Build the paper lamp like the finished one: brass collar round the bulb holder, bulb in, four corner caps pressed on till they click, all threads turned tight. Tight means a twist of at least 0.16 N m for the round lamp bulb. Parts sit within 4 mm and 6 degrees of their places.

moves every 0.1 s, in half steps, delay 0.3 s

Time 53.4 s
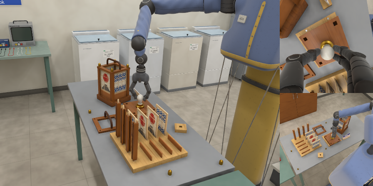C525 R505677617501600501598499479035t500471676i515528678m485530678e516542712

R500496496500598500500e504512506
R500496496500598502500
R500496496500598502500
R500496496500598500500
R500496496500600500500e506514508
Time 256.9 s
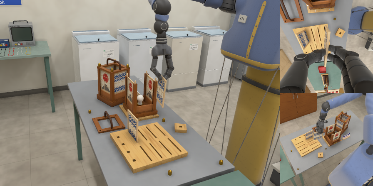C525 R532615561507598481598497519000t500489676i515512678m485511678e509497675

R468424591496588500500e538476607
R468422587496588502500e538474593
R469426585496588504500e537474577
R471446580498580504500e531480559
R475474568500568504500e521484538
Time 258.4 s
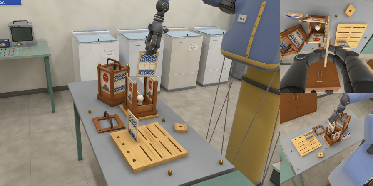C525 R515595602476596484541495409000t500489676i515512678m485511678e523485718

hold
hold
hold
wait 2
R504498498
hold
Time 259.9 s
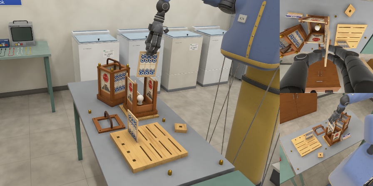C525 R515595601476596484541495409000t500489676i515512678m485511678e523485717

R504508496
R504508498
R504508498
R504508498
R504508498
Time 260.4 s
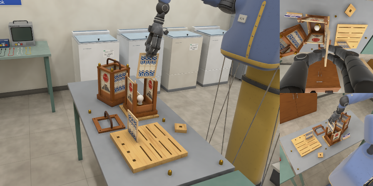C525 R515598601476596484541495409000t500489676i515512678m485511678e522487716

R504508498
R502508500
R502510500
R504510498
R506508498
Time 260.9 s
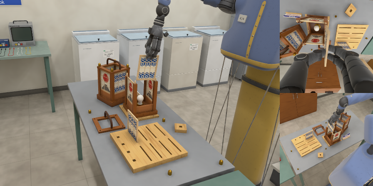C525 R515601601476596484541495409000t500489676i515512678m485511678e521489716

R506508498
R506508500
R506508500
R506508500e502506510
R506508500
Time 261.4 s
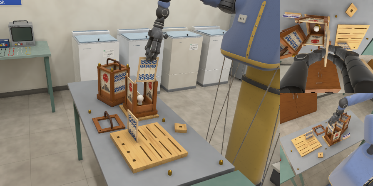C525 R515604601476596484541495409000t500489676i515511678m485511678e520490715

R504508498
R502508498
R502508498
R502506498
hold
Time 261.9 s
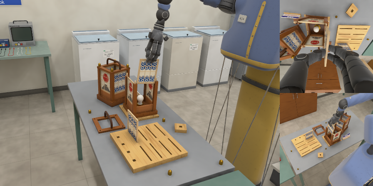C525 R516607601476596484541495409000t500489676i515511678m485511678e520491715

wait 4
R504496500t500517492
hold
hold
R502496498
hold
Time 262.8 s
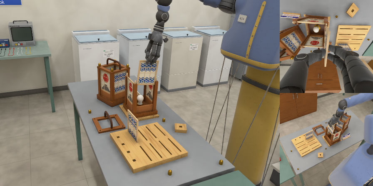C525 R515609601476596484541495409000t500489676i515511677m485511678e519493715

R502498498t500515493i500486493m500487494
R496504498500500496500t500512495i500489495m500489496
R488512498502500490500t500510496i500491496m500491497
R484520498502500486500t500509497i500492497m500492497
R484526496502500488500t500508497i500493497m500492497
R490532496t500507497m500493497
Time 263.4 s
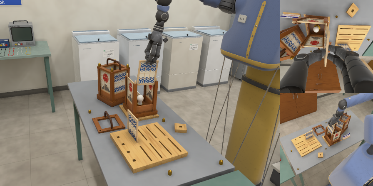C525 R515609601477596484541495409000t500488676i515511677m485511678e519493715

R500536496502500498500i500494497e492520492
R506542496t500506498m500494498e492520492
R506546494i500494498e492524494
R504552496
R504558498t500506498i500495498
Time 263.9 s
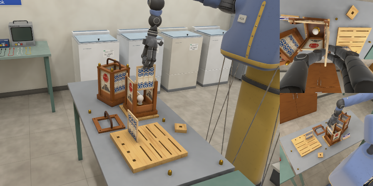C525 R511617600485598486540494409001t500488677i515512677m485512678e518498713

R502564500
R502566502e494542502
R504560502498500500500e496536500
R504550500t500505498
R504534498
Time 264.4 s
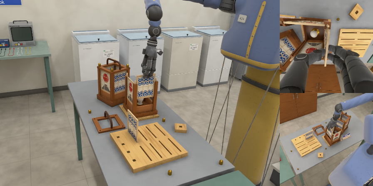C525 R511633600485598487540494409002t500488677i515512678m485512678e515506710

R504520500
R502506498
R502502500
hold
hold
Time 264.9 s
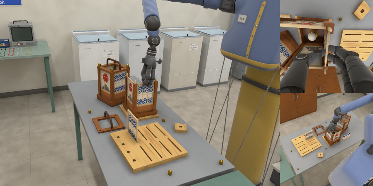C525 R512645600485598486540493409002t500488677i515512677m485512678e514512708

R502498498
hold
hold
hold
hold
hold
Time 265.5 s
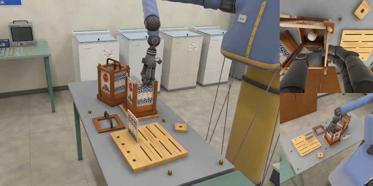C525 R511645600485598486540493409002t500487677i515512677m485511678e514513708

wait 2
Ri500496499m500495498
Rt500503499i500498499m500498499
Rt500499500i500500499m500501500
Rt500498500i500501500m500502500
Rt500497500i500503500m500503500
Rt500496500i500504500m500504500
Ri500504500
Rt500497500i500501501
Rt500499500
R504482500t500494500i500506501m500506500
R504462500i500506500
